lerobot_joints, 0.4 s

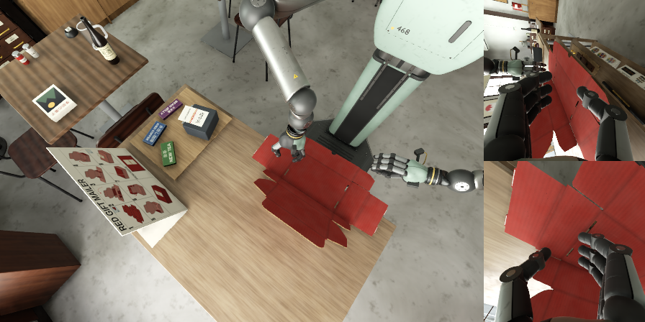R joints 88 33 -107 104 -69 -12 32, 515 -141 68, 13 2 -99, -61 79 -6, 43, tips 0 -31 144, 23 30 146, 0 30 146, -23 30 146. L joints 15 79 -67 120 -7 22 36, 352 152 78, 25 -89 -38, -11 37 -92, 39, tips 0 29 145, 23 -28 146, 0 -28 147, -23 -28 147. Torso joints 768. Base. Camera 865 -19 894, -24 -28 -93, -64 77 -6
{"right_j1.pos": 88.3, "right_j2.pos": 32.8, "right_j3.pos": -107.4, "right_j4.pos": 104.1, "right_j5.pos": -68.8, "right_j6.pos": -12.5, "right_j7.pos": 32.0, "right_grip.pos": 34, "right_thumb_x.pos": 0.0, "right_thumb_y.pos": -30.9, "right_thumb_z.pos": 144.4, "right_index_x.pos": 23.0, "right_index_y.pos": 30.1, "right_index_z.pos": 146.2, "right_middle_x.pos": 0.0, "right_middle_y.pos": 30.1, "right_middle_z.pos": 146.3, "right_ring_x.pos": -23.0, "right_ring_y.pos": 30.2, "right_ring_z.pos": 146.4, "left_j1.pos": 15.0, "left_j2.pos": 78.6, "left_j3.pos": -66.8, "left_j4.pos": 120.5, "left_j5.pos": -6.5, "left_j6.pos": 21.6, "left_j7.pos": 36.3, "left_grip.pos": 31, "left_thumb_x.pos": 0.0, "left_thumb_y.pos": 29.4, "left_thumb_z.pos": 145.1, "left_index_x.pos": 23.0, "left_index_y.pos": -28.1, "left_index_z.pos": 146.5, "left_middle_x.pos": 0.0, "left_middle_y.pos": -27.7, "left_middle_z.pos": 146.7, "left_ring_x.pos": -23.0, "left_ring_y.pos": -27.9, "left_ring_z.pos": 146.9, "t1.pos": 768.2, "forward.pos": 0.0, "left.pos": 0.0, "turn_left.pos": 0.0}

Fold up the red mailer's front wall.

{"right_j1.pos": 82.1, "right_j2.pos": 25.4, "right_j3.pos": -102.4, "right_j4.pos": 99.2, "right_j5.pos": -66.5, "right_j6.pos": -19.8, "right_j7.pos": 59.1, "right_grip.pos": 39, "right_thumb_x.pos": 0.0, "right_thumb_y.pos": -34.0, "right_thumb_z.pos": 145.2, "right_index_x.pos": 23.0, "right_index_y.pos": 33.2, "right_index_z.pos": 146.7, "right_middle_x.pos": 0.0, "right_middle_y.pos": 33.1, "right_middle_z.pos": 146.4, "right_ring_x.pos": -23.0, "right_ring_y.pos": 33.2, "right_ring_z.pos": 146.5, "left_j1.pos": 11.4, "left_j2.pos": 77.2, "left_j3.pos": -68.8, "left_j4.pos": 123.0, "left_j5.pos": -2.4, "left_j6.pos": 17.8, "left_j7.pos": 32.9, "left_grip.pos": 31, "left_thumb_x.pos": 0.0, "left_thumb_y.pos": 29.6, "left_thumb_z.pos": 145.1, "left_index_x.pos": 23.0, "left_index_y.pos": -27.8, "left_index_z.pos": 146.4, "left_middle_x.pos": 0.0, "left_middle_y.pos": -26.9, "left_middle_z.pos": 146.7, "left_ring_x.pos": -23.0, "left_ring_y.pos": -28.6, "left_ring_z.pos": 147.0, "t1.pos": 768.3, "forward.pos": 0.2, "left.pos": 0.1, "turn_left.pos": 0.0}
